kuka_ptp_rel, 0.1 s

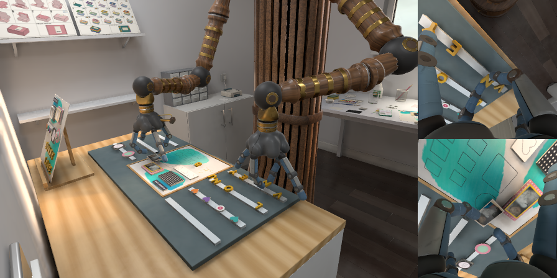R joints 23 17 -45 87 12 -99 29, 626 -123 55, 0 0 -100, 99 -12 0, 48, tips 0 -34 163, 145 0 158, 0 34 163, -146 0 157. L joints 93 49 -119 110 41 -83 32, 464 376 56, 0 0 -100, -100 0 0, 19, tips 0 20 179, 133 0 167, 0 -19 179, -135 0 167. Torso joints 614. Base. Camera 1046 874 505, -55 -75 -36, -79 60 -6

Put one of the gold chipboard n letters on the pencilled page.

R: PTP_REL {A1 -0.20, A2 -0.09, A3 0.06, A4 -1.33, A5 -0.11, A6 1.36, A7 -0.14}
R: GRIP(48.1)
L: GRIP(4.8)
